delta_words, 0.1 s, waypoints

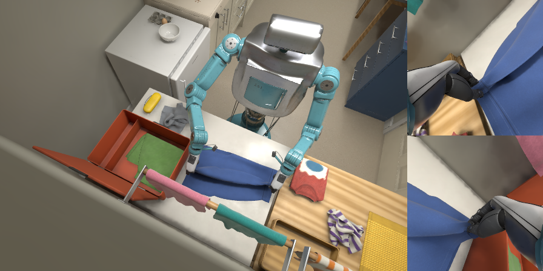R -39 1167 328, -1 100 0, -44 0 -90, 0, tips 16 38 125, 22 52 126, 5 53 125. L 381 1204 254, 0 100 0, 43 0 90, 2, tips 15 -38 125, 21 -54 126, 5 -55 125. Base. Camera 1278, 1 91 41, 100 -2 0

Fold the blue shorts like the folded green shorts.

R right 7 up 23 away 15 tipaway 0t503531485i496479490m500491496 L right 1 up 4 away 1 close 2t504467484i498521490m500511494 B500500500
